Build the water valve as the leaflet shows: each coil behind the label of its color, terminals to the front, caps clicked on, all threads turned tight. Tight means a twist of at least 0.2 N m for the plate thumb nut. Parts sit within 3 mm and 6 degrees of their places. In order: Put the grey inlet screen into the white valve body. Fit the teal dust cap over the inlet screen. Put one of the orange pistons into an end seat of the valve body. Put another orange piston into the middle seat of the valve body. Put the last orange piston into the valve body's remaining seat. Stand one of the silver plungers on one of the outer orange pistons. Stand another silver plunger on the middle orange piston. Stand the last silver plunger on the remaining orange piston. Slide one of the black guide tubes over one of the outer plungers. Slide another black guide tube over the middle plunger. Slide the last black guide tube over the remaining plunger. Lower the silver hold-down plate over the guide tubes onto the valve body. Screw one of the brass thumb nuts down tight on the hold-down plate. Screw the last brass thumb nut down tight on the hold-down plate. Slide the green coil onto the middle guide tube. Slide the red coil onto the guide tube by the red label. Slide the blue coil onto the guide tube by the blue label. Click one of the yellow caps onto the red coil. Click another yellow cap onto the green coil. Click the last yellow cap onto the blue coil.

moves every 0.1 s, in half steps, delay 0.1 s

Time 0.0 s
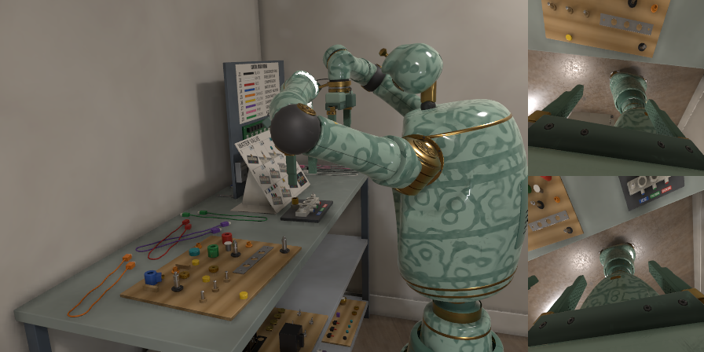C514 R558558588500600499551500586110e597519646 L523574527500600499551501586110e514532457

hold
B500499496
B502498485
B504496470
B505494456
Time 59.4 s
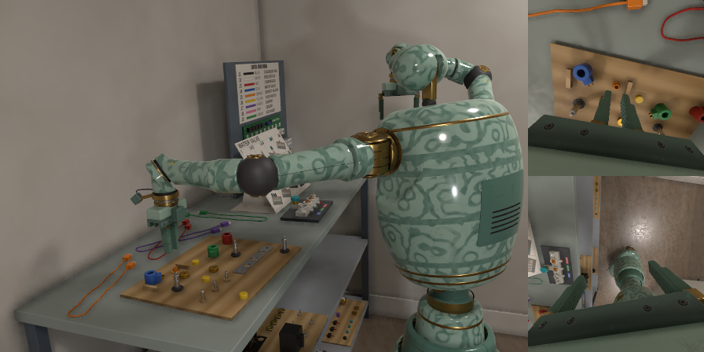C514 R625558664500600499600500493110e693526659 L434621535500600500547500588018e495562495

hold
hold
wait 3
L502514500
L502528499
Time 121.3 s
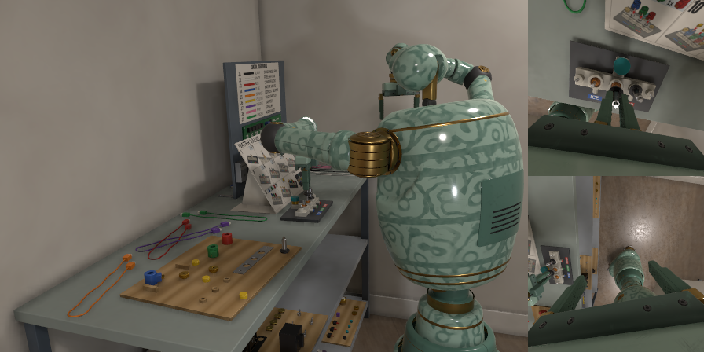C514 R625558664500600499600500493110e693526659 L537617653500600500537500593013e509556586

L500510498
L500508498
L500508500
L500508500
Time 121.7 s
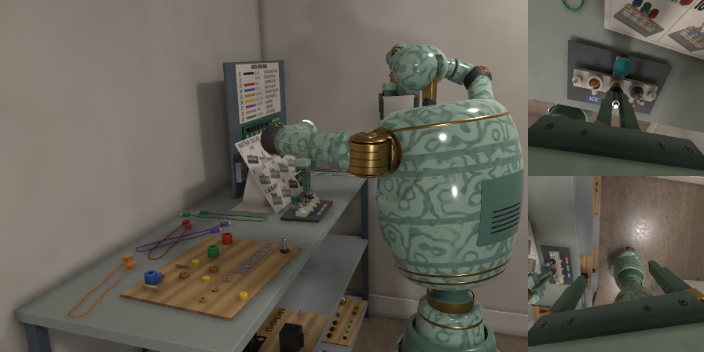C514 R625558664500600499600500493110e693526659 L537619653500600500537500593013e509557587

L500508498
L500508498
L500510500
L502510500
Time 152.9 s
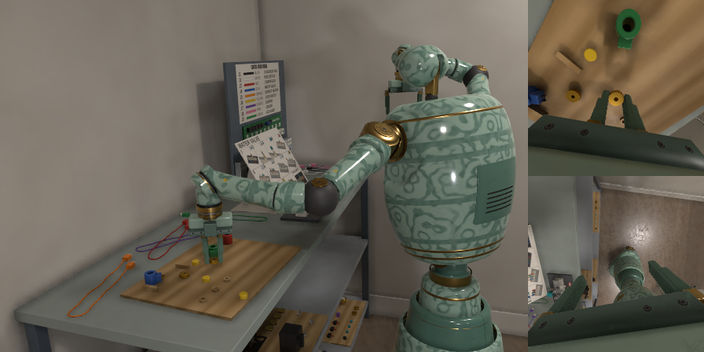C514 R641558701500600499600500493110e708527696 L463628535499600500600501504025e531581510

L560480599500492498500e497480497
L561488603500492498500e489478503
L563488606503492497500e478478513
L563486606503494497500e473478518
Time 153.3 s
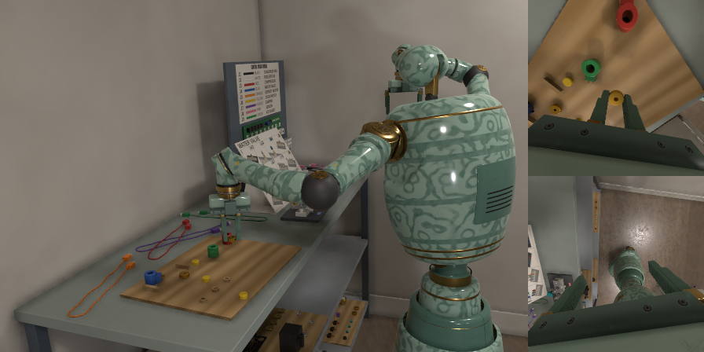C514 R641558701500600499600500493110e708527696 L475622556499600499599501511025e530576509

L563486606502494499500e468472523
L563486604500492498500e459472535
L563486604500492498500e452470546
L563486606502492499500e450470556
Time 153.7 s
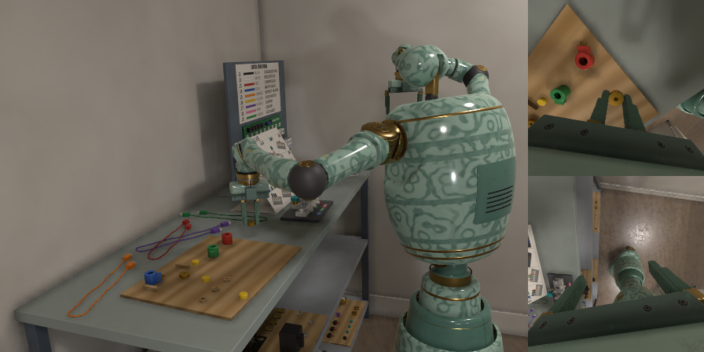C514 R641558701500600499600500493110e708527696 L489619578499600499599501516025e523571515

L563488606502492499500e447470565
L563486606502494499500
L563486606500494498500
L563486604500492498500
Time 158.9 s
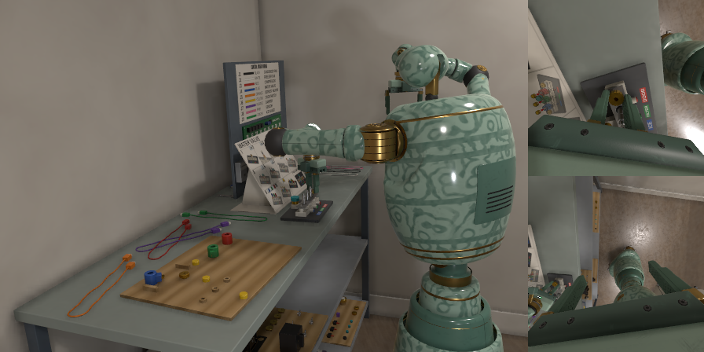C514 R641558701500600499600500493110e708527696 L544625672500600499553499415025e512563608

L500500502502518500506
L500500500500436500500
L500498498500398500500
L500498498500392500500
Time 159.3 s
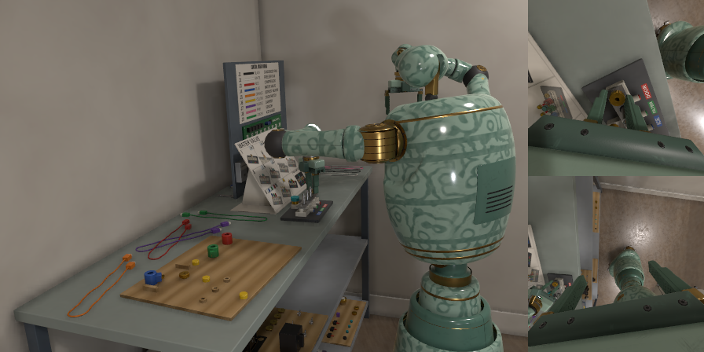C514 R641558701500600499600500493110e708527696 L544625672500600500557500418031e512564608

L500498500500392500500
L502498500500392498500
L502498499500392498500
L500500498499392498500
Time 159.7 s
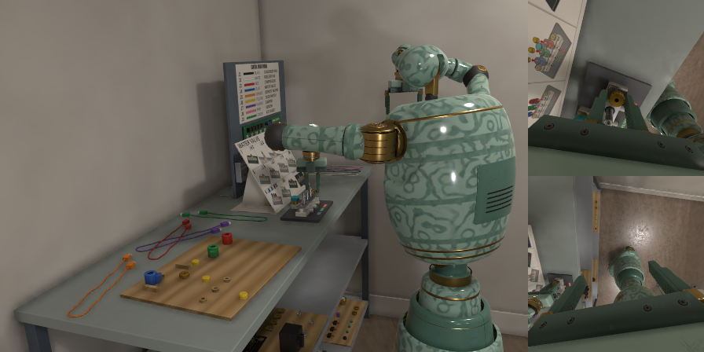C514 R641558701500600499600500493110e708527696 L544625672500600501599500486031e512558608

L500498500499392498500
L500498500500406498469
L500498498500484500500
L500500498500566500500
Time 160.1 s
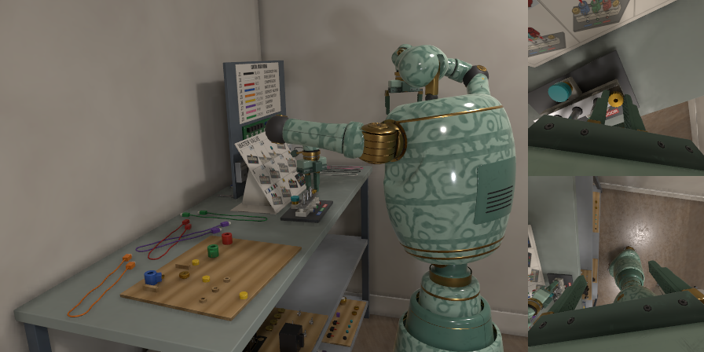C514 R641558701500600499600500493110e708527696 L544625672500600500585500552025e513553609

L500500498500602500500
L500500498501608502500
L499500498501608502500
L499500498501608502500
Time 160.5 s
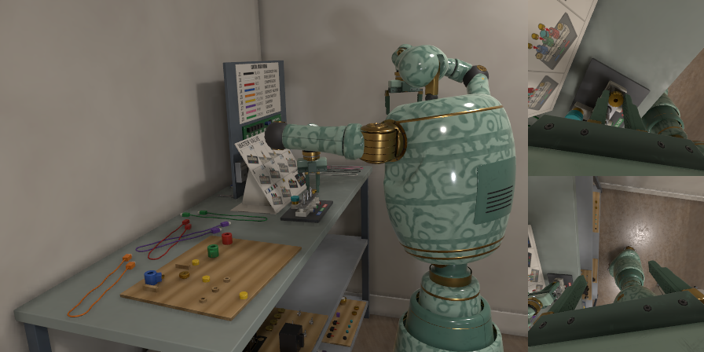C514 R641558701500600499600500493110e708527696 L545625673500600500598500480025e512558608

L497500497501608502500
L497498497501608502500
L496498499501610504500
L496498499501594504510
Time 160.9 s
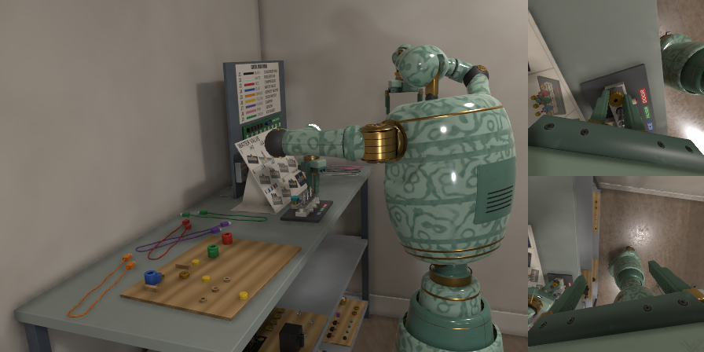C514 R641558701500600499600500493110e708527696 L545625672501600500552499415025e512563608

L496498499501516502506
L498500500500436500500
L500500500500398500500
L502498500500392500500
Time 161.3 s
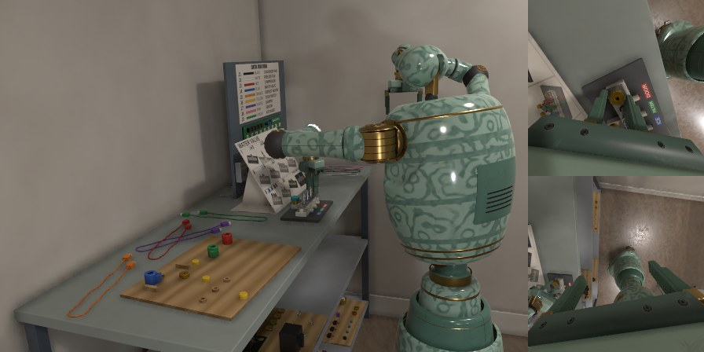C514 R641558701500600499600500493110e708527696 L544625672500600500557500418031e512564608

L502498499500392498500
L500500498499392498500
L500500498499392498500
L502498500500392498500
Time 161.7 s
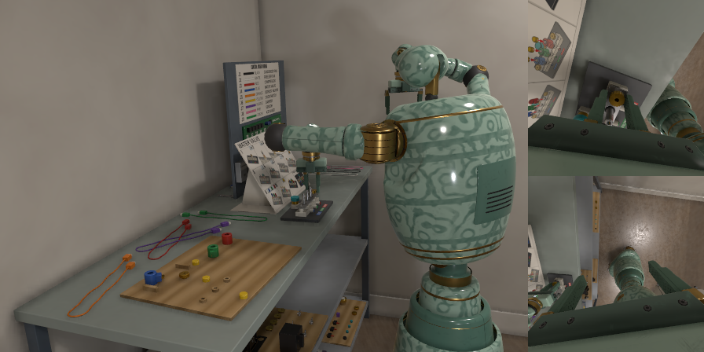C514 R641558701500600499600500493110e708527696 L544625672500600500599500486031e512559608

L502498500500392498500
L500498498500406498469e505470503
L500498498500482500500
L500498500500566502500
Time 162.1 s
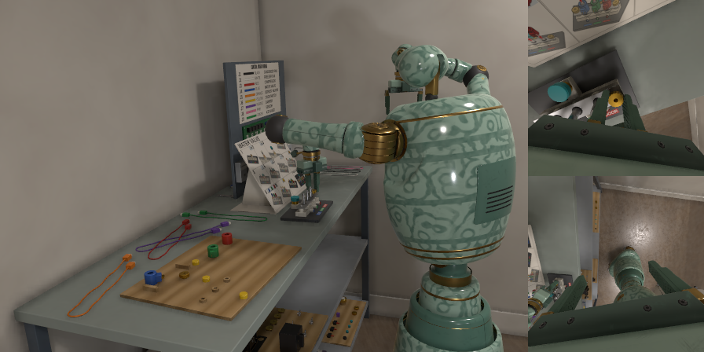C514 R641558701500600499600500493110e708527696 L544625672500600501585500552025e513553609

L500498500500602500500
L499498498500608500500
L499498498501608502500
L498498500501608502500
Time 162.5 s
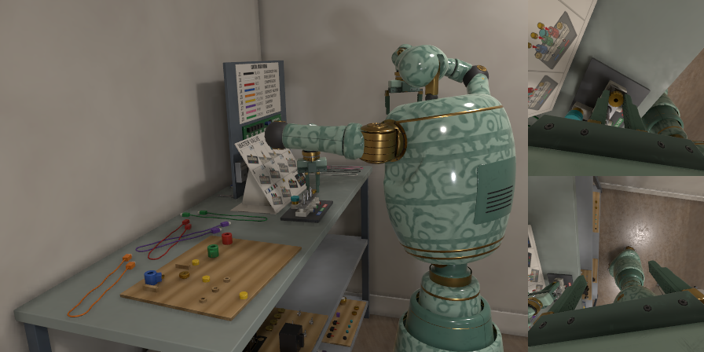C514 R641558701500600499600500493110e708527696 L545625672501600500598499480025e512557609

L498498500501610502500
L498498500501610502500
L496498499501608502500
L496498499501592502510
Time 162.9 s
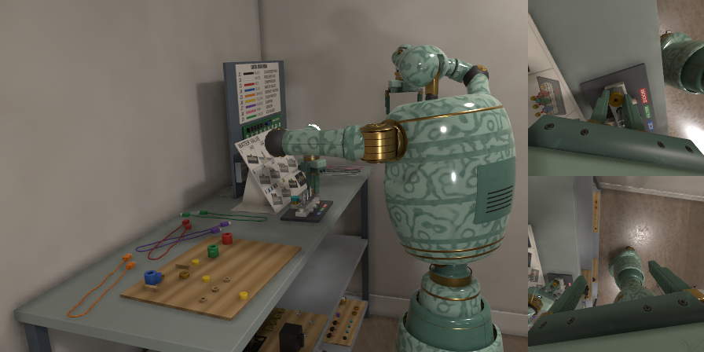C514 R641558701500600499600500493110e708527696 L545625672501600499552499414025e512563608

L496498499501516502506
L498498500502436500500
L502498500500398500500
L502498500500392500500
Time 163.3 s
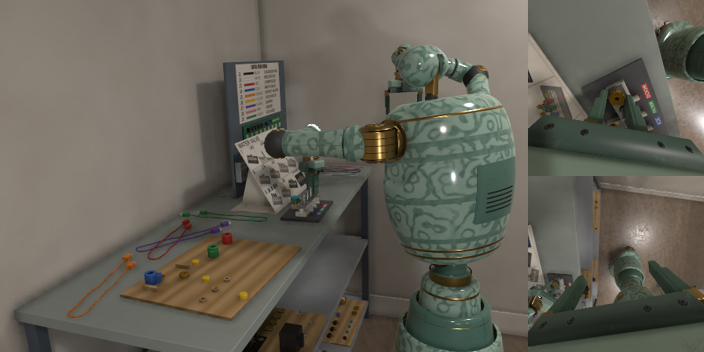C514 R641558701500600499600500493110e708527696 L544625672500600500557500418031e512564608

L500498498500392500500
L500498498499392498500
L500498498499392498500
L502500500500392498500
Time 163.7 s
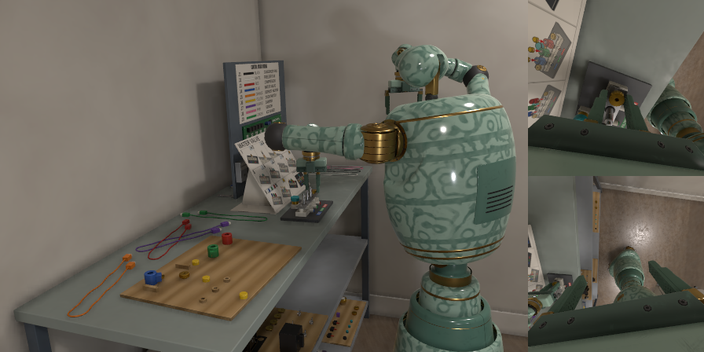C514 R641558701500600499600500493110e708527696 L544625672500600500599500486031e512558608

L502498500500392498500
L500498498500400498500
L500498498500438500500
L500498500500478500500
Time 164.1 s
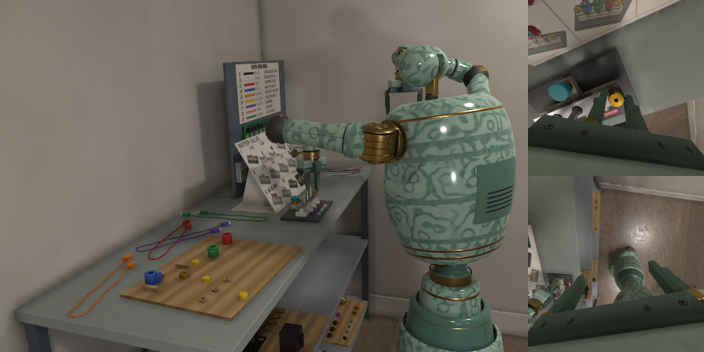C514 R641558701500600499600500493110e708527696 L544625672500600501582500557031e513553609

L500500500
hold
hold
hold
L500498498
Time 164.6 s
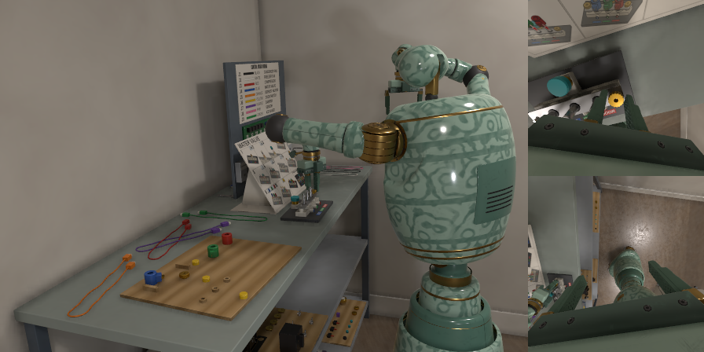C514 R641558701500600499600500493110e708527696 L544625672500600500580500561031e513552609

hold
L500498498
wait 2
L500498498500546500470
L500498498500590500500
L500500500500606502500
L500500500501608502500
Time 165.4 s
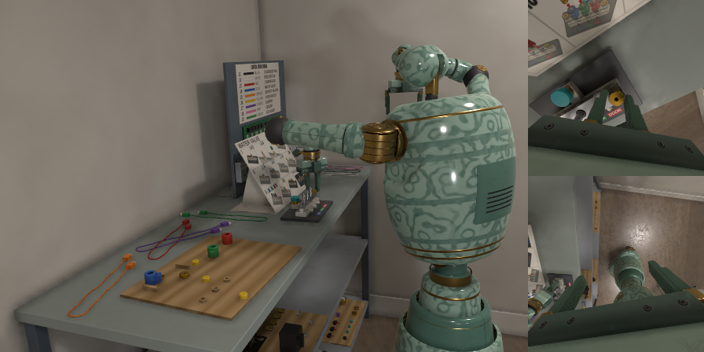C514 R641558701500600499600500493110e708527696 L544625672500600500595500531031e513555608

L500500500501608502500
L499500498501608502500
L499500498501608502500
L499500498500608502500
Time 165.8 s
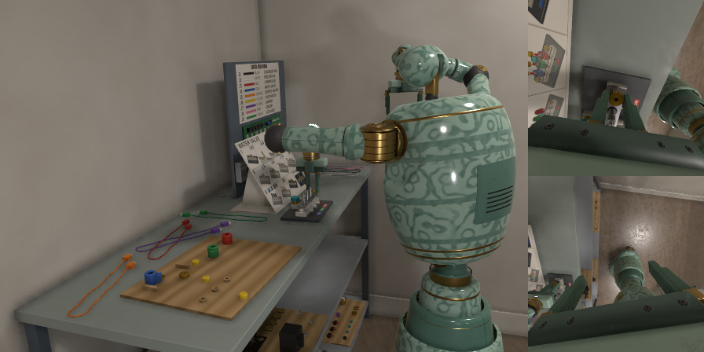C514 R641558701500600499600500493110e708527696 L545625672500600500587500451025e512560608

L499500498501608502500
L499498498501594502510
L499498498500518502506
L500500498500436500500
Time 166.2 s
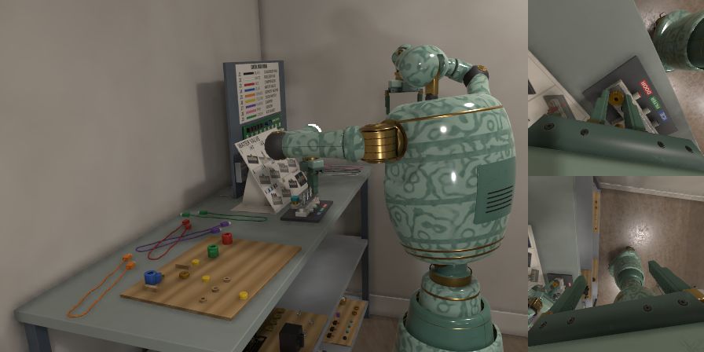C514 R641558701500600499600500493110e708527696 L545625672501600500535500406026e512566607

L502500500500398500500
L502498500500390500500
L500498500500392498500
L500498498500392498500
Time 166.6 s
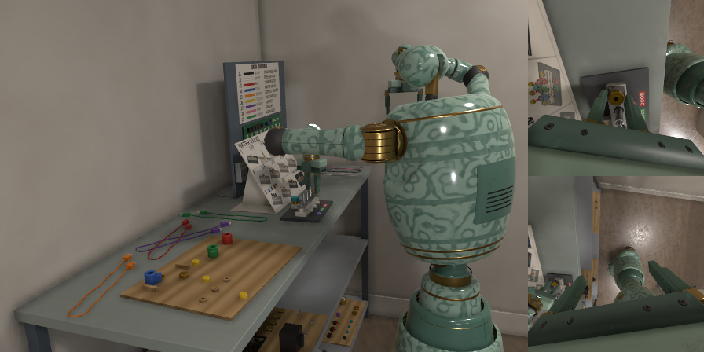C514 R641558701500600499600500493110e708527696 L544625672500600500579500439031e512561608

L500500498499392498500
L502498500499392498500
L500498500500392498500
L500498498500406500469
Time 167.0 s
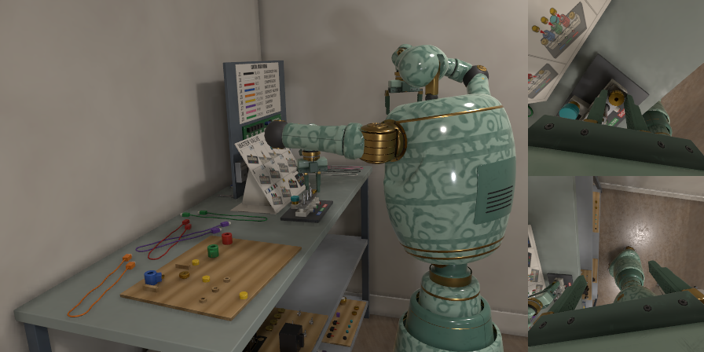C514 R641558701500600499600500493110e708527696 L544625672500600500600500506031e513556609

L500498498500482500500
L498498500500566500500
L498498500500602500500
L500498500501608502500e497520497
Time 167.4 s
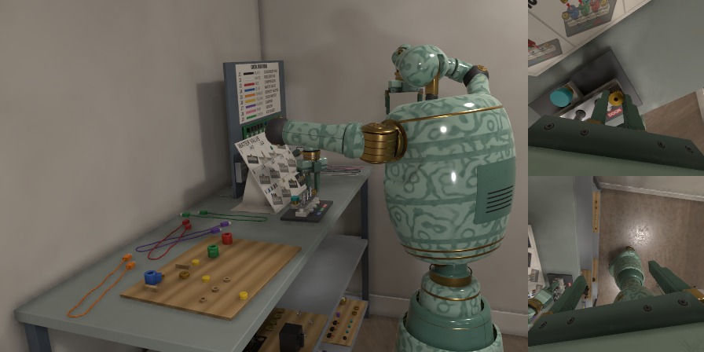C514 R641558701500600499600500493110e708527696 L544625672500600500595500531025e513555609

L500498500501610502500
L498498500501610502500
L498498500501608502500
L498498500501608502500
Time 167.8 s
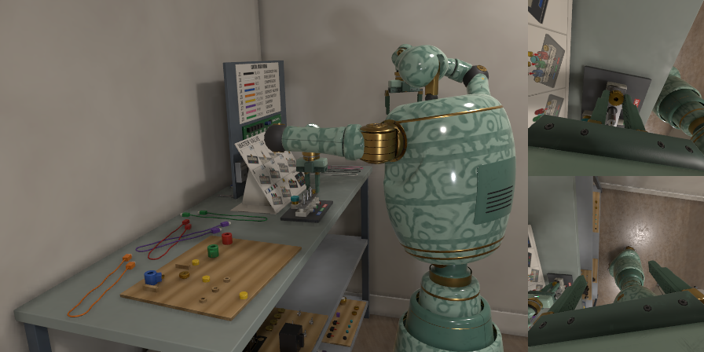C514 R641558701500600499600500493110e708527696 L544625672500600500587500451025e512560608

L498498500501608502500
L498498500501592502510
L500498498501516502506
L500498498500436500500
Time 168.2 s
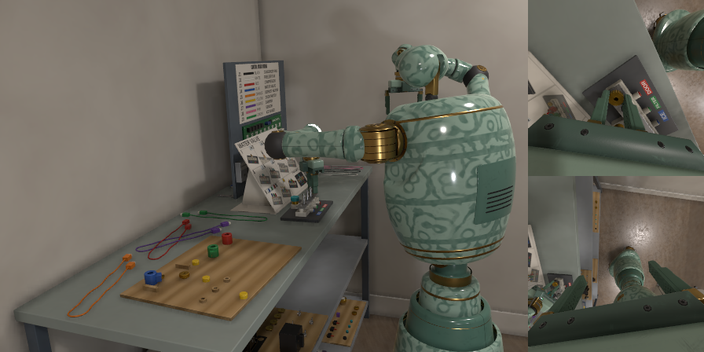C514 R641558701500600499600500493110e708527696 L544625672500600500528500404032e512565608

L502500500500400498500
L502500500500392498500
L500498498500392500500
L500498498498392500500
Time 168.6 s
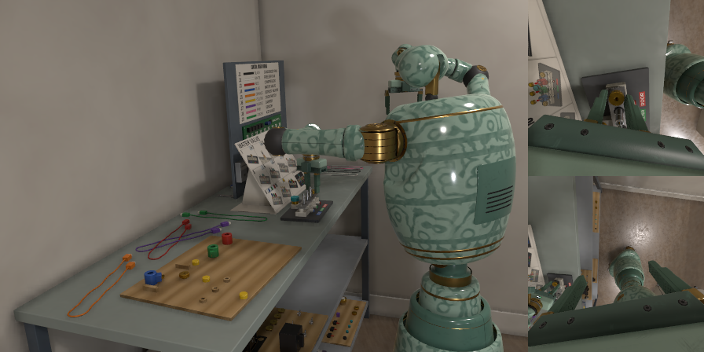C514 R641558701500600499600500493110e708527696 L544625672500600500579500439031e512561608

L502498499499392498500
L502498500500390498500
L500498500500392498500
L500498500500408498470
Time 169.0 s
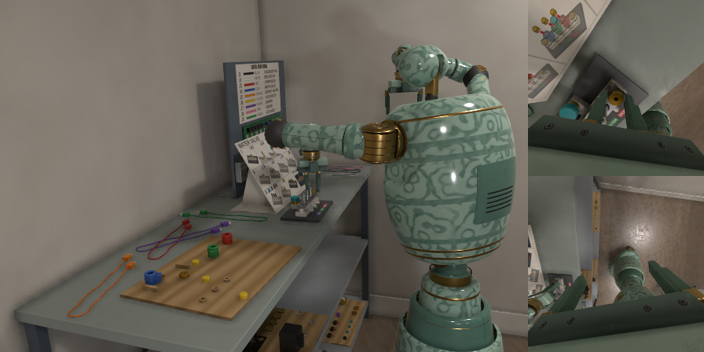C514 R641558701500600499600500493110e708527696 L544625672500600500599500517031e513555609

L500500498500482500500
L500500498500564500500
L500500498500602500500
L500500498500610502500
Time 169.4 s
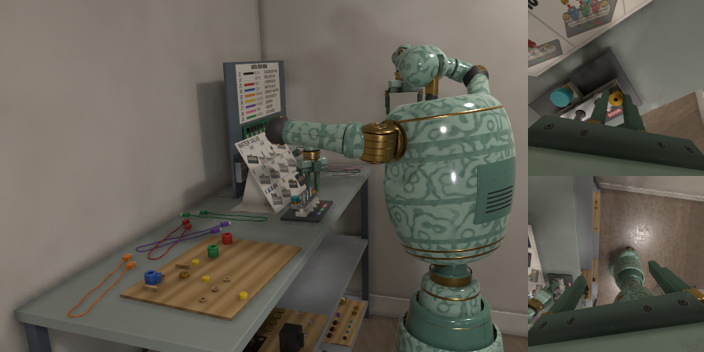C514 R641558701500600499600500493110e708527696 L544625672500600500595500532025e513554609

L499500498501610502500
L499500498501610502500
L499500498501608502500
L499500498501608502500
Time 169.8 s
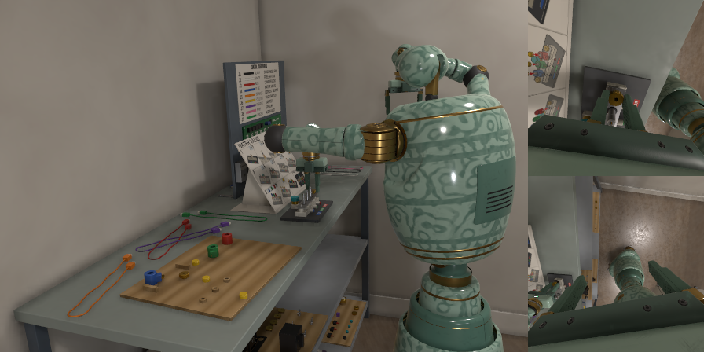C514 R641558701500600499600500493110e708527696 L545625672500600500587500451025e512560608

L499500498501608502500
L499500498501594502510
L499500498501518502506
L499498498500436502500
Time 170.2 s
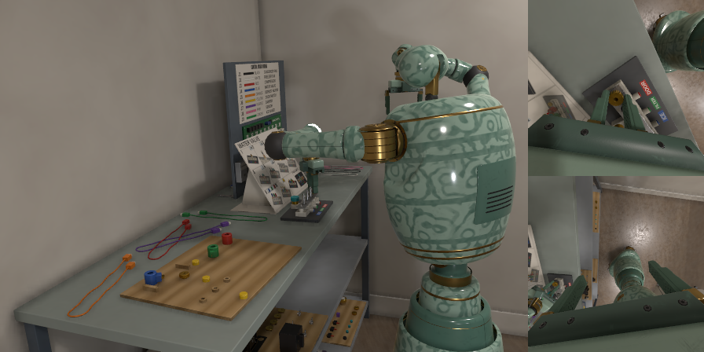C514 R641558701500600499600500493110e708527696 L545625672501600500528500404029e512566607

L500498500500398500500
L502498500500392498500
L500498500499392498500
L500498500499392498500
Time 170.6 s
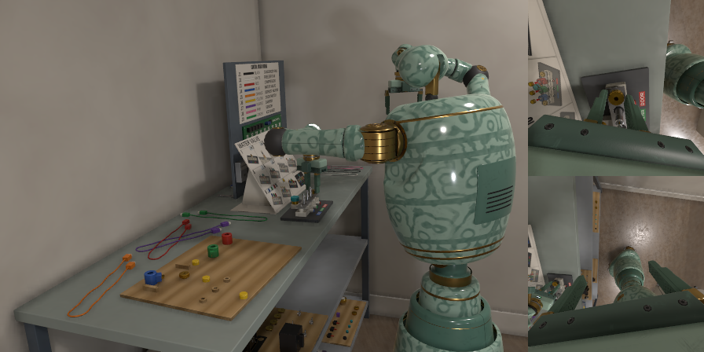C514 R641558701500600499600500493110e708527696 L544625672500600501579500439031e512562608

L502500499500392500500
L502500499500392500500
L500498500499392498500
L500498500499398498500
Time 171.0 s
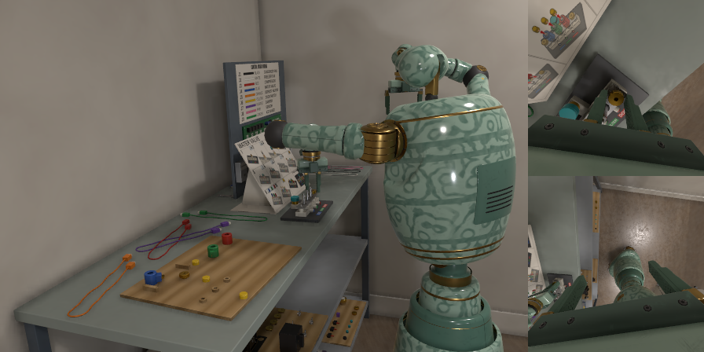C514 R641558701500600499600500493110e708527696 L544625672499600500599501516031e513556609

L500498498500436498500
hold
L500498498500498500500
hold
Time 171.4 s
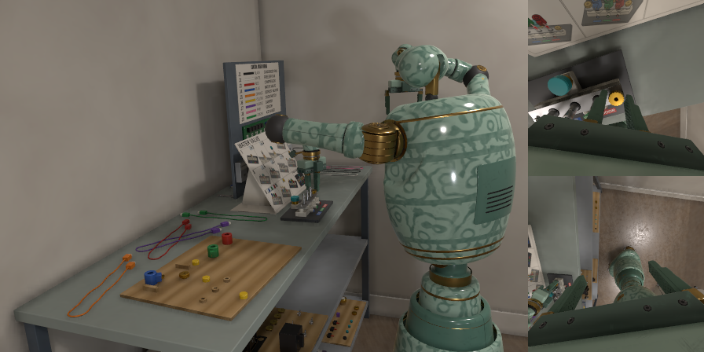C514 R641558701500600499600500493110e708527696 L544625672500600500579500561031e513552609

L500500500500508500469
L500500500500546500500
L500500498501586502500
L500500498501606502500
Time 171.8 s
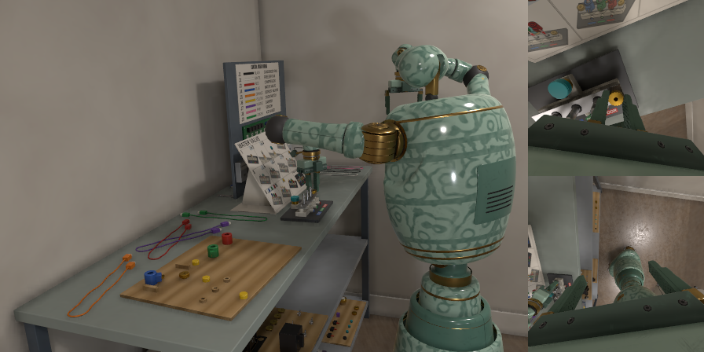C514 R641558701500600499600500493110e708527696 L544625672500600500587500549025e513553609

L500500498500608502500
L500500498500608502500
L499500498501608502500
L499500498501608502500
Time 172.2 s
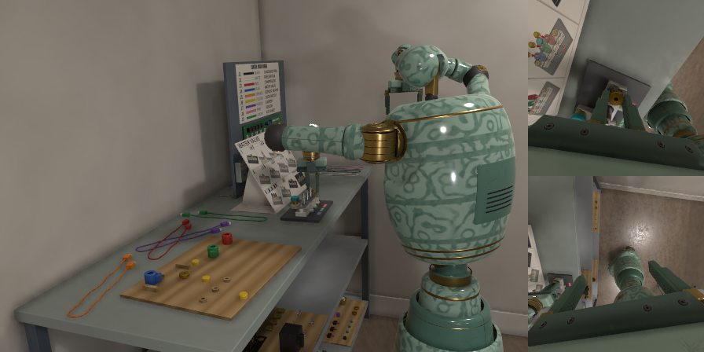C514 R641558701500600499600500493110e708527696 L544625672500600500595500470025e512559608

L499500498501608502500
L499500498501608502500
L499500498501594502510
L499500498500518502506
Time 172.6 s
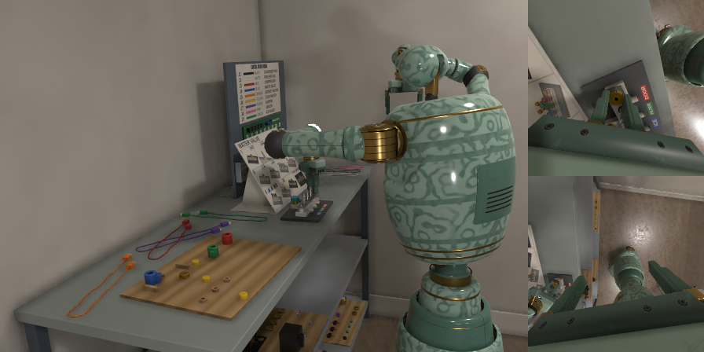C514 R641558701500600499600500493110e708527696 L545625672501600500543500410025e512565607

L499498498500436500500
L502498500500398500500
L502498500500390500500
L502498500500392500500
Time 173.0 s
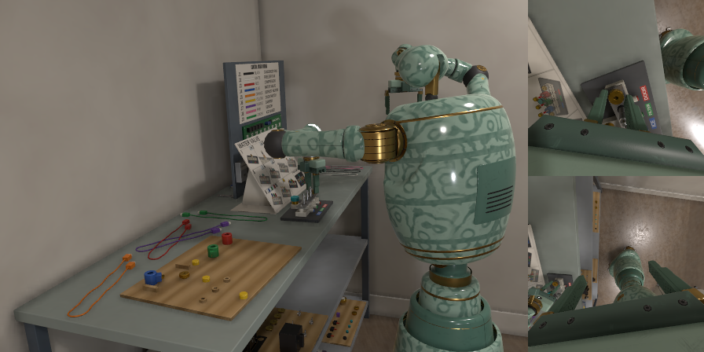C514 R641558701500600499600500493110e708527696 L544625672500600500565500424031e512563608

L500498500500392498500
L500500498500392498500e503468503
L500500498499392498500
L502498500499392498500
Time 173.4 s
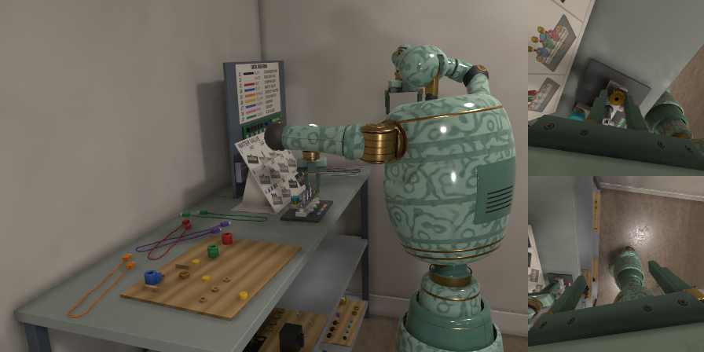C514 R641558701500600499600500493110e708527696 L544625672500600500600500496031e512557608

L500498500500406498470
L500498498500484500500
L500498498500566500500
L500498498500602500500
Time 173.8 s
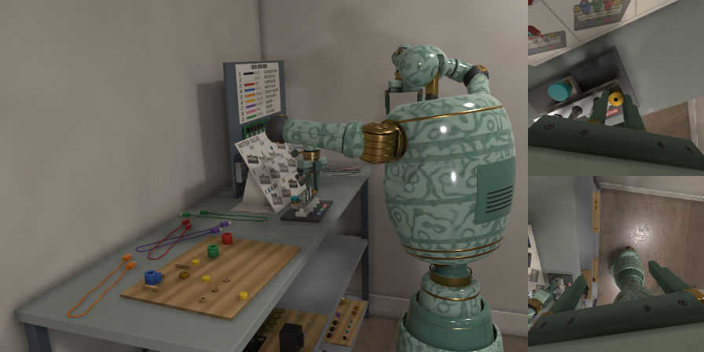C514 R641558701500600499600500493110e708527696 L544625672500600500588500547025e513553609

L500498498501608502500
L500498498501608502500
L499498498501608502500
L499498498501608502500
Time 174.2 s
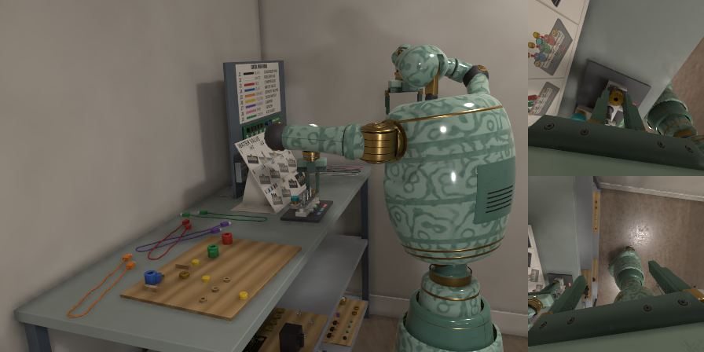C514 R641558701500600499600500493110e708527696 L544625672500600500595500470025e512559608

L499498498501608502500
L499498498501608502500
L499498498501594502510
L499498498501518502506
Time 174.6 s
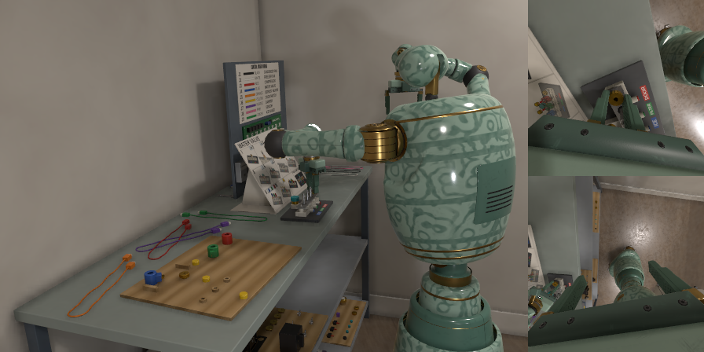C514 R641558701500600499600500493110e708527696 L545625672501600500543499410025e512565608

L499498498500436500500
L500498500500398500500
L502498500500390500500
L502500500500392500500
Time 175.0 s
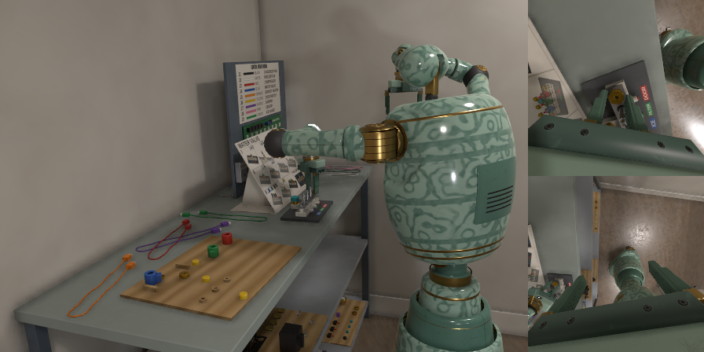C514 R641558701500600499600500493110e708527696 L544625672500600500565500424031e512563607

L500500500499392498500
L500498498499392498500
L502498499500392498500
L502498500500392498500
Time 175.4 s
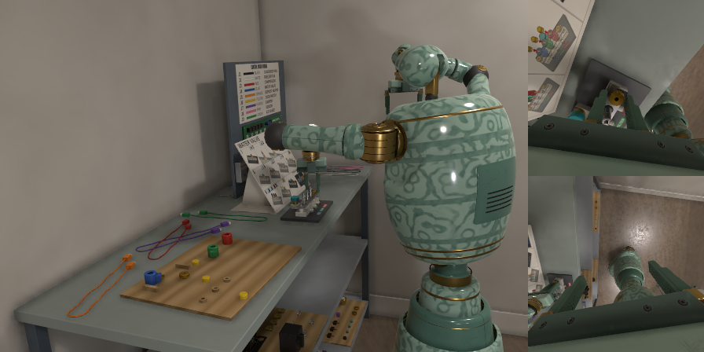C514 R641558701500600499600500493110e708527696 L544625672500600500600500496031e512557608

L500498500500406498469
L500498498500484500500
L500498498500566500500
L500498498500602500500
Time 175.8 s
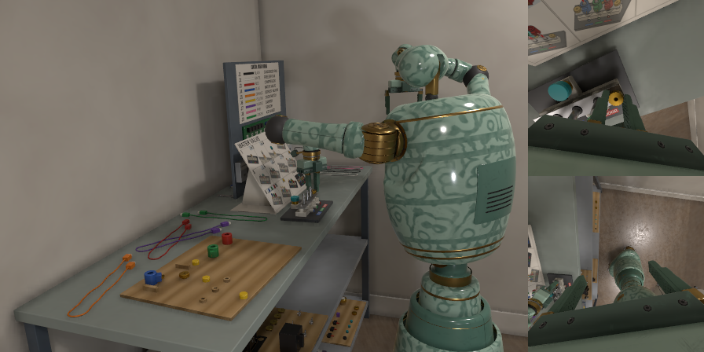C514 R641558701500600499600500493110e708527696 L544625672500600500588500547025e513553609

L500498498500608502500
L500498498501610502500
L499498498501610502500
L499498498501608502500
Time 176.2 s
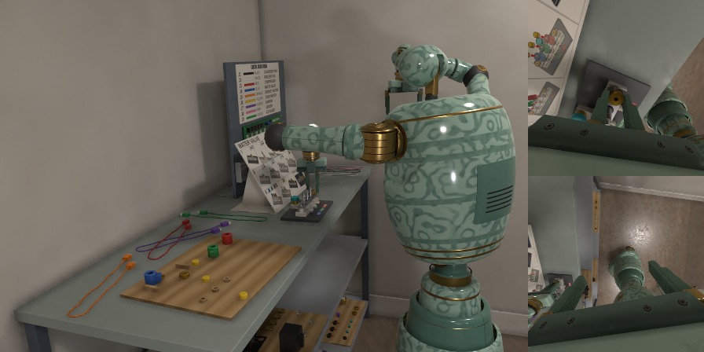C514 R641558701500600499600500493110e708527696 L544625672500600500595500470025e512559608

L499498498501608502500
L499498498501608502500
L499498498501592502510
L499498498501516502506
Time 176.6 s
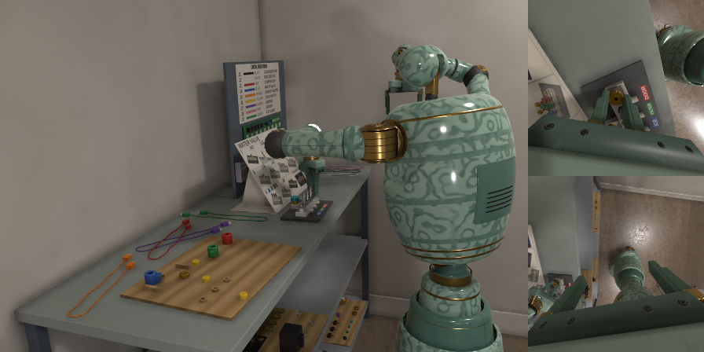C514 R641558701500600499600500493110e708527696 L545625672501600500543500410024e512565608

L500498498500436500500
L500500500500398500500
L502500500500392500500
L502498500500392498500
